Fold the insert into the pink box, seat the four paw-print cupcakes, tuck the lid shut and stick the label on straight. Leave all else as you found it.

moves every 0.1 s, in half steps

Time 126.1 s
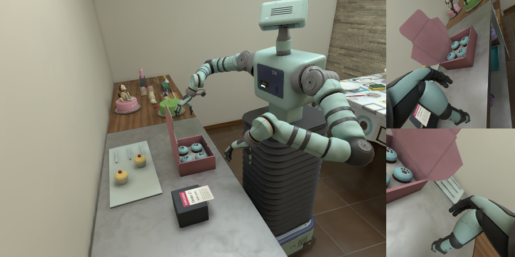C528 R474644558500600500407500462066t513500604i518578605m504578605e520599640 L532644443500600500589500455066t513500605i518421606m503421605e615618406

B515509452
B511506465
B507504479
hold
hold
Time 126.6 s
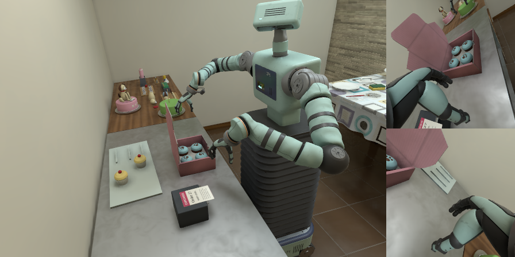C528 R474643570500600500403500475066t513500604i518578605m504578605e529598644 L516644447500600500582500443066t513500605i518421606m503421605e597618401

hold
hold
hold
R499494494500492502500t500502500i500498500m500498500 L496496501500504502500t500499500m500502501
R500490490499484504500t500506500i500496500 L493490504501510504500t500497500m500502500
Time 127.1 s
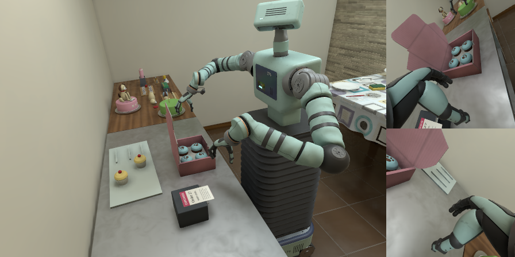C528 R474643569499600500404499473065t513500604i518578605m504578605e529598644 L516644448500600500581500442066t513500605i518421606m503422605e597618401

R500484482499472506500t500502500i500499500 L488484507502516507500t501485500i500508500m500505500
R498480475498462510500 L483478510502522509500t500499500i500501500m500501500
R497478470497456512500i500501500 L480476514502528509500i500500499
R497478468495452511500t500499500 L476476513502530509500
R495476468496452509500 L477476511502528511500m500499500
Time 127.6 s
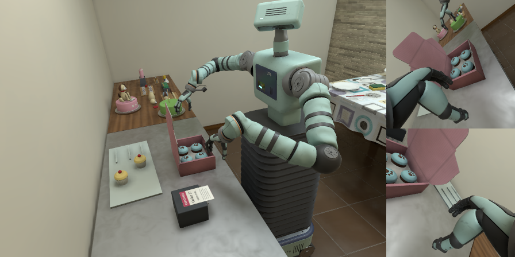C528 R473639562491600496420491441062t513503604i517577605m504577605e529597644 L510639450493600503566507425060t513497605i518424605m503424605e590618402

R495476468497452512500 L477476511502528511500
R495476468497452512500 L478476513502528511500
R497476468495450511500 L478476513502528511500
R497476468495450511500 L477476511502528511500
R495478468497452512500 L477476511502528511500e459502515
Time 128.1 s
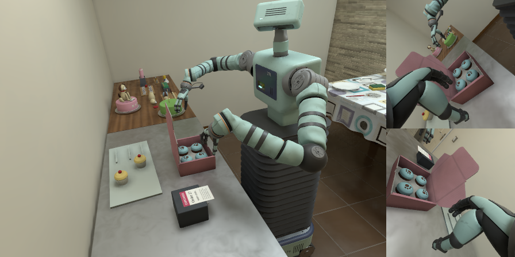C528 R472633554485598488452483414062t513502604i517577605m504577605e525596642 L504634454485599507545513412061t513497605i518423605m503424605e581617404

R495478468497452512500 L476476513502528509500e459502517
R495476468497452512500 L477476511502528509500
R495476468497452512500 L477476511502528511500
R497476468497450512500 L478476513502530511500
R497476468497450512500 L478474513502528511500
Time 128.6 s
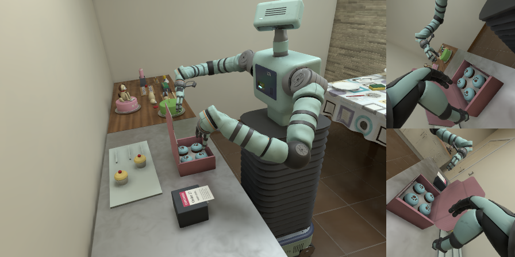C528 R469627544483596477502477403062t513502604i517577605m504577605e518600634 L496627457478597514515518403061t513497605i518423605m503424605e570616408

R495476468497452512500 L477474511502528511500
R495476468497452512500 L477476511502528511500
R495476468497452512500 L477476511502528509500
R495476468497452512500 L477476511502528509500
R493478468497454512500 L477476511502528511500
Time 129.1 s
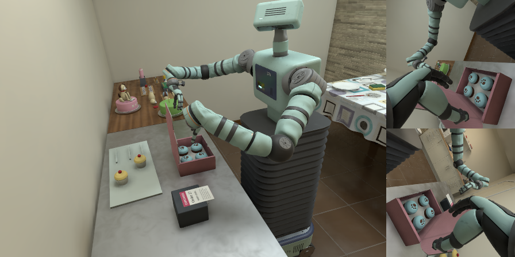C528 R468621534486593467548477415062t513502604i517577605m504577605e507602620 L488621461475594523487520403061t513497605i518423605m503424605e558611412

R492478465498456510500 L474478512502528511500
R486480464498458510500 L467480510502524509500
R468490461498468508500 L451488509502518507500
R452498460499480506500 L438496508501512506500
R455502465501490504500 L443502505499506504500
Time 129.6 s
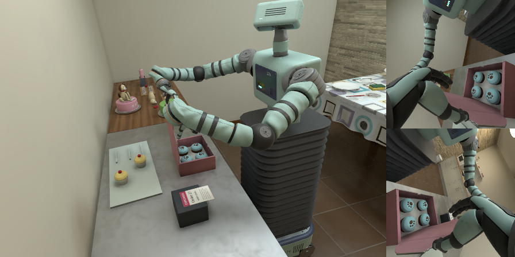C528 R460618524491591460575480437062t513502604i517577605m504577605e498598600 L476618463473592530465520408061t513497605i518423605m503424605e545604422

R467502476 L458504502
R484500488 L479500501
hold
L504496501
hold
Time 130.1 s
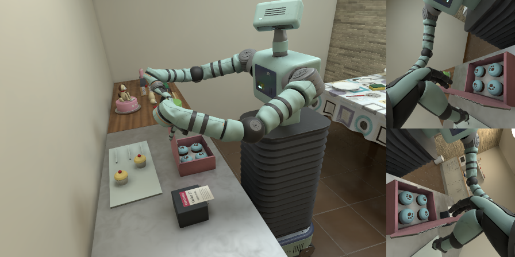C528 R455619520491592461576481438062t513502604i517577605m504577605e496596593 L470619464473592530465519408061t513497605i518423605m503424605e540601426

hold
R500498500
R500502500 L502502500
R504510501500500498500 L504510501
R504522501500502498500 L506522501500498498500
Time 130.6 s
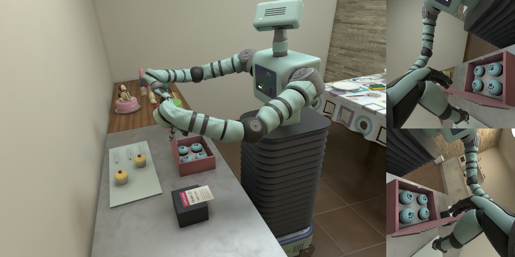C528 R455620520491592461576481438062t513502604i517577605m504577605e496597593 L470620464473592530465519408061t513497605i518423605m503424605e541602426

R504534501500504498500 L506534501500496498500
R504534501500510498500 L503534503500490498500
R505524497500520498500 L503524505500482498500
R507514498500528500500 L504512507500474500500
R511504498500534500500 L508504508500468500500
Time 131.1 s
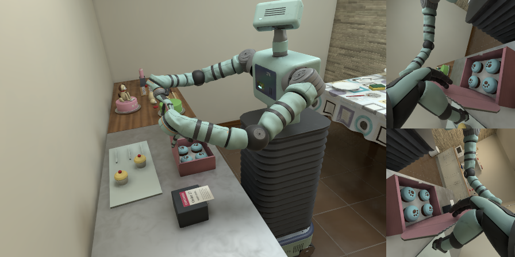C528 R455628520487592463566480427062t513502604i517577605m504577605e498603597 L470628464471592526478520405062t513497605i518423605m503424605e545610425

R513498497500536498500 L511498507499464498500
R515496497501536496500 L513496507501462496500
R515496497501536496500 L512498509501462496500
R515498495501536496500m499500500 L512500511501464496500e524526493
R516498494501538494500 L511500513501464496500
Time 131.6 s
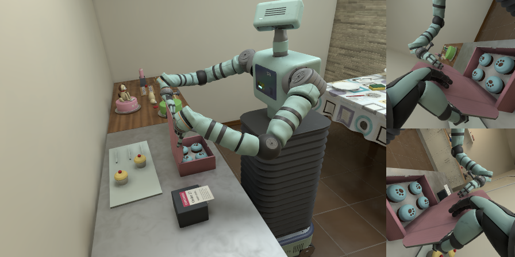C528 R458628519478593471537480409063t511501604i517577605m505576605e502606607 L472628466467593515513520403063t511499604i518423605m504424605e553616420

R518498492501538494500t502501500 L511500515501464494500t502499500
R517500490499536494500m498502501 L510498517504464493500t503498500m499499500
R517500488500536492500t503502501 L510500519504462493500
R518500484500536492500m498503501 L507500522504464493500
R517498479500536492500t504503501 L506498526504464493500t503498501m499498500
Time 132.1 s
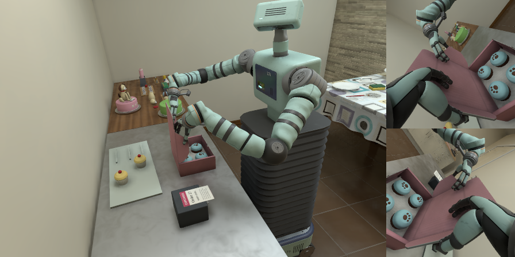C528 R463629516476595479502479402063t511500604i517577605m503576606e504604612 L475629471469595506546520414063t511499604i518423605m504424605e557619418

R516498475500534492500m498503500 L503498530506466493500t503498501
R515498471500528492500 L500498533505472495500t504497501
R513498472499520494500 L499498531503480495500m499498500
R511498478499512496500t504503500m499503500 L500498525503488497500
R508496485500506498500m500503500 L500498516
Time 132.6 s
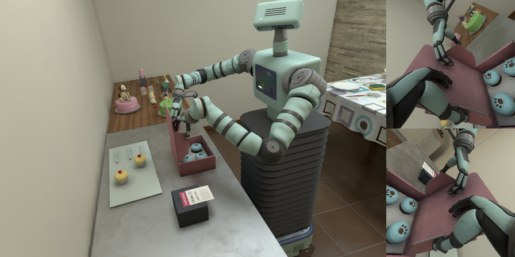C528 R466629510478596483479479404063t512501605i517577605m502577606e502604608 L475629478473596503566521427063t512499605i518423605m503423605e555620421

hold
Lm501500500
Rm500502499 Lt503497500m501501500
Rm501501499
R501496502500498502500t502500500i500502500m501504499 L502496499500502500500t503500500i500498500m500498500e499504506
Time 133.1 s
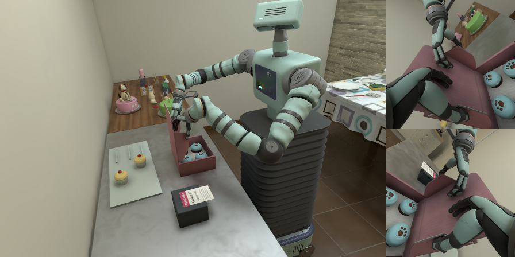C528 R466629509478596484479479405063t514502604i517577605m503578605e502604607 L474629479473596503565521427063t513498604i518423605m503423605e555620422

R499496506500492502500t502499501 L504494493498508501500
R496494516501484502500m500502500 L506492485497516503500
R492490523503476505500m500499500 L506490475497522505500t501500500
R490486526501470506500t500501500m500498501 L507488471499526506500
R490484526497470505500 L507484471501528506500t499500500
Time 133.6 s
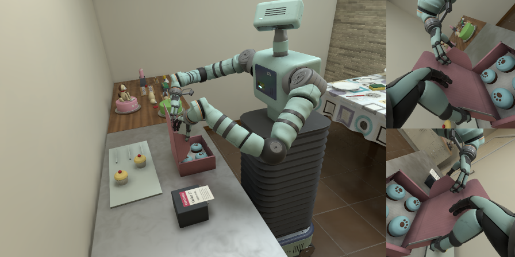C528 R464627514478595480499479402067t515500605i518579605m504580605e503602610 L475627473470595507550522416066t515500604i518422605m503421605e557619419

R492482523489480502500t499501499 L506482477507520504500
R496476516481490493500t499501500 L504476484518508502500
R500472508476500488500t499500500 L504472493526500502500t498500500
R503470503473506485500t499499500 L504470499533494502500
R504470501469510482500 L506470501535490500500
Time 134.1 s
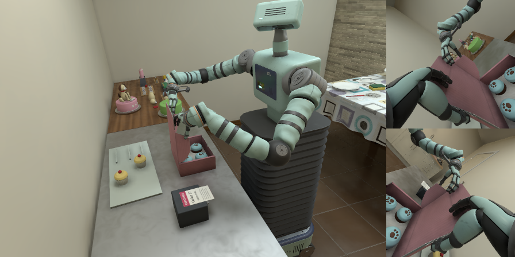C528 R463621517486591462502462408067t513499605i518579605m504579606e506605614 L476621471468591526545538419067t513501604i518421605m503421605e560621417

R504470501470510480500 L504470501535490498500
R506470501469510482500t500501500 L504470501535490498500
R504472499469510482500 L504470501535490500500
R504472499469510482500 L504470501537490501500e514534520
R504470501469510482500 L504470501537490501500
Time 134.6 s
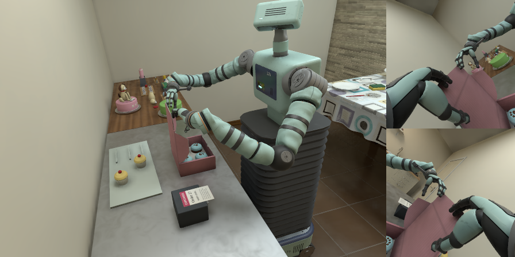C528 R464612516497576436483436425067t513500604i518579605m504579606e510613617 L476612472465576554553564444067t512501604i518421605m503421605e564628420

R500472498469510482500 L500472502535490500500
R493474494471510483500 L491474502531492499500
R480482487479508487500 L477484501525492500500
R464496477485504492500 L459498500516494500500
R463512475 L454512501508498502500
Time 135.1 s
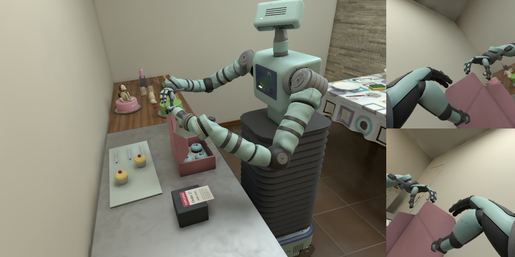C528 R460608513501562422470426440067t513500604i518579605m504579606e512620611 L471608473461563567556574463067t512501604i518421605m503421605e563632426

R475526477498498501500 L466526506501502504500
R490528483502494509500 L484526508494506507500
R503518488504488517500 L496516509489512512500
R508506494505482524500 L504506509486518517500
R509500496502480527500 L506500508484520523500
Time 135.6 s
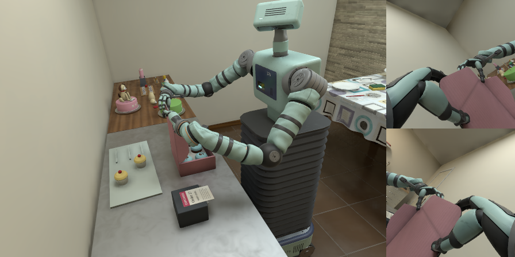C528 R456614508501563423487423437067t513500604i517579605m504579606e510624602 L466614475462563567543577452067t512501604i518421605m503421605e558632431

R511498498499480529500 L509500504486520525500
R512498503497482530500t499500500 L511500505487518528500
R514500503494482532500 L513500505489518530500i500500501
R514502503496480532500 L514500503487520530500
R514502503499480531500t497499500 L514502503485520527500
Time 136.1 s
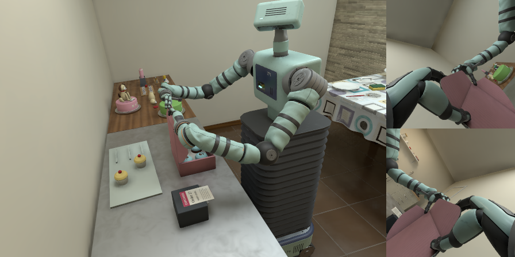C528 R459614509497561421521423440066t515501605i517579605m504579606e510625598 L469614476457561567512577438067t515500605i517420605m503421605e555631433

R512504503501480531500t496498500i501500501 L511504505484520525500t497501500i501501500
R512504501505480532500t495498500 L511504505480520524500t496502500
R512506501509480531500t495497499i502500500 L511506505476520523500i502501500
R512506501511482531500t496498499i501501500 L511506505474518523500t495502499
R513506499513484532500t498506500i501496500m500497499 L511506507473516520500t495503499
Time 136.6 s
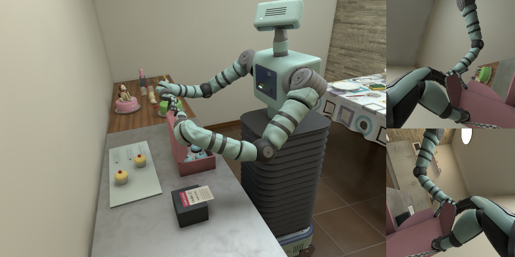C528 R462616509493563423549435442064t514502605i517579606m504579606e508623595 L471616477455564562487564425065t514498605i517421605m503421605e552628432

R513506499515486530500t499514500i500490501m500494500 L511508507471514520500t495504499
R511508498517490531500t499511500i500492500m500496500 L509508506469512519500
R511508498521492532500t499492499i501503499m500503500 L507508506467508517500t495505499
R509508498522494530500t499487499i501506499 L507508506468506515500t495506499
R509510496522498530500t499486499 L506508508466502514500i501499500
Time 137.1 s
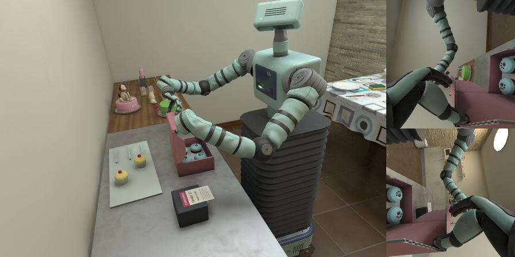C528 R464620509478573435571466438062t514505605i517579605m504578605e505619596 L473620478448573545470534411068t510501604i518421605m503421605e551624430

R507510496522502530500t498489499i501504500 L504510507466500514500t498504499
R507508496522504530500t498490498 L504510507468498515500
R505506495520504527500i501501500 L502508507468494515500t502499500i501501500m500501500
R503506497517504523500t497494499i501499500 L502506507472494512500t503491501i500505500m500503500
R502504499512504517500t497496499 L503504505482496508500t503497501i500501500m501500500
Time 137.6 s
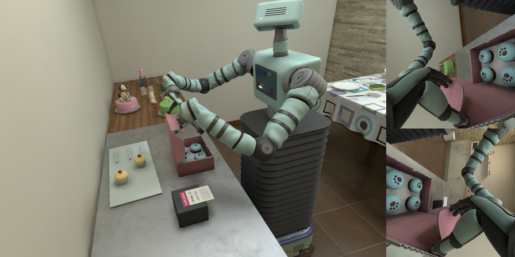C528 R465622508457575450573496432072t513495604i518581605m504579605e504616598 L473622479438575521471504404066t511501604i518422605m503422605e551623429

R502502499506504510500t497498499i500498500 L501502502491498504500i500499500m500499500
Rt499502500 Lt501499500
R502498500t501505501i500498500 L501498502498500501500
Rt501505501 Le498504508
Rt501505501
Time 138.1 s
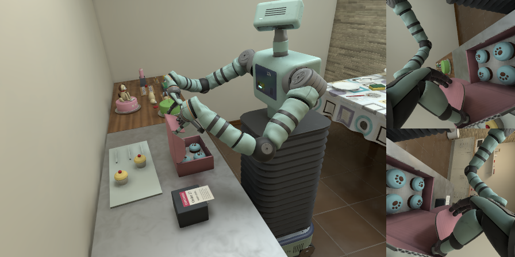C528 R465623508455575451572499431071t513496604i518580605m504579605e504616598 L473623479436575519472500404068t513501604i518420605m503421605e551624429

Rt501505501i500498501
Rt500505501
R502496500500500498500t500503501i499501501m500503500 L502496500502500499500t500502500i500498500m500497500
R502494500498500493500t500502501 L500494498507498496500
R500492500491502487500m500502500 L501490496514498493500i501498500m500498500
R500488502486502480500 L501488496523496489500
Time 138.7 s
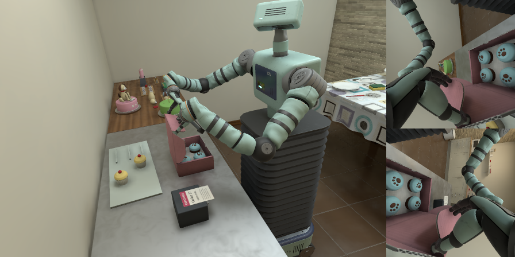C528 R465622508459576449572493431071t513498605i517581606m504582605e504616598 L473622479439576523473507404072t513503604i518418605m503418605e551624429

R499486506483504475500 L501486494528494486500
R497484505480504473500t500501500i500500499 L501484494530496487500
R496482507480504471500t500499499i501500499 L501484494532496485500i499500500
R496484507480504471500t500498499 L501484494532494485500i499501500
R498484508480504471500 L503484495532494485500
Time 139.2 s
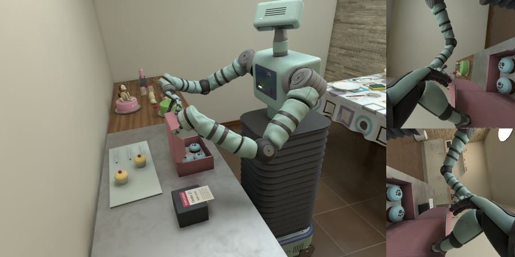C528 R464618510477574437563462432071t513498604i518582605m504582605e506619599 L473618478448574542481537409073t513503604i518417605m503418605e553626429

R498484508483504469500 L501482494530494485500
R496482507485506470500 L500484492527494482500
R492482508489508469500 L499484487524492477500
R489482512495510468500 L498482483521490474500
R486484515502510467500 L496482481517490471500
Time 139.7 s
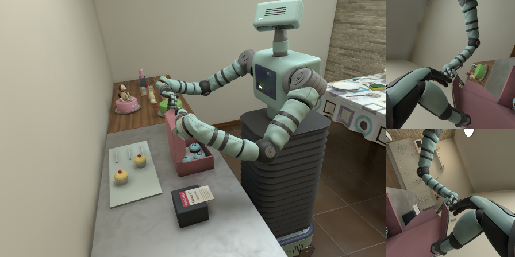C528 R462614512494571429544438435072t513497604i518582605m504582605e506619599 L473614475459571557497561421072t513503604i517418605m503418605e553626429

R482486516506510466500 L493486478513490470500
R475492517510508467500 L488492474509490469500
R473500518511508470500 L485500470506492466500
R469506517514506468500 L483508467504494466500
R470516513509504469500 L484516472507496469500
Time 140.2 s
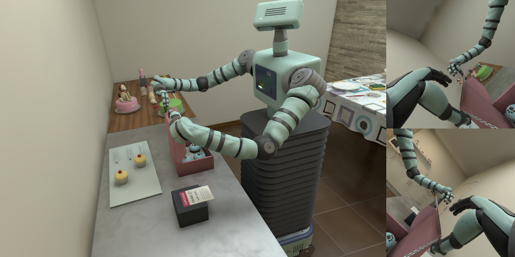C528 R456614516510575435520434427072t513497604i518582605m504582605e503613599 L470614468475575561521565427072t513503604i517418605m503418605e551619425

R477530511503504470500 L487528478513496472500
R486538507497506470500e501518469 L491538487518494476500
R495540503492508471500e511536470 L497540495522492478500
R506534499491514471500e520544486 L503534503523486481500
R515520497494520474500 L510520509519480482500
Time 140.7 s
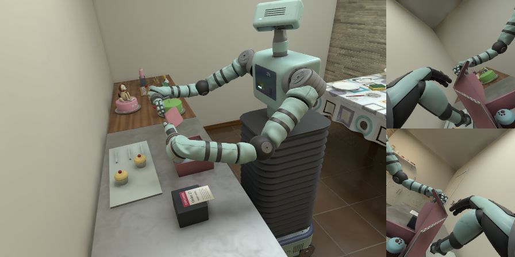C528 R452624518529567432493431428072t513497604i518582605m504582605e504618593 L467624465489568573543569442072t513503604i517418605m503418605e551622428

R522508493497522477500 L517506516514476483500
R529502489498524481500 L521502526512476484500
R537502484497522489500 L523504534508480492500
R542504481496516499500 L524504539504484501500
R543506484493510511500t500501501 L528506536499490512500t500499501
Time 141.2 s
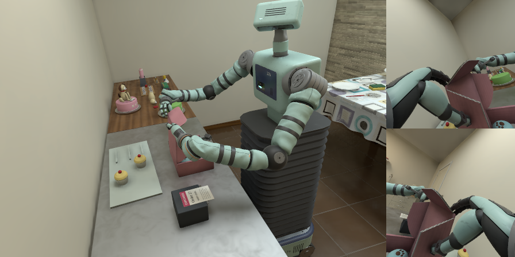C528 R459626515525562426471432433073t512496604i518582605m504582605e514629601 L471626471482563576560568458073t513504604i517418605m503418605e563633427

R545508492493504521500t501502501 L535508527496496524500
R545512501491500529500 L540510520493500529500t501497501
R546516507490500533500 L543514517492500533500
R545520511490500535500t502503501 L544520515492500535500
R543522510489498536500t502503501 L542522514489500536500
